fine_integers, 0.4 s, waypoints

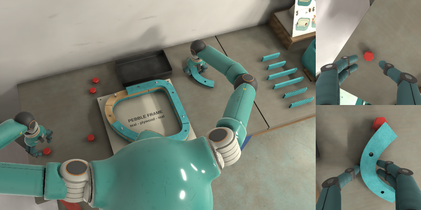R 588 -376 27, 14 -12 -98, 2 -99 12, 38, tips 0 -28 146, 12 27 147, -12 27 147. L 326 396 72, 0 -1 -100, 65 -76 1, 48, tips 0 33 146, 12 -32 147, -12 -32 146. Base. Camera -299 106 1325, 49 -16 -86, -25 -97 4
58844,-37579,2750,30136,421,2144,3764,0,-2804,14562,1151,2652,14690,-1151,2688,14656,32573,39588,7161,29396,10878,41,4785,0,3319,14579,1152,-3174,14689,-1152,-3177,14643,0,0,0

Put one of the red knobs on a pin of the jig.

58776,-37554,2717,30134,421,2142,1849,0,-2324,14439,1152,2164,14701,-1151,2055,14659,32595,39588,7108,29396,10877,41,4735,0,3327,14575,1152,-3184,14683,-1152,-3182,14636,6,-6,0
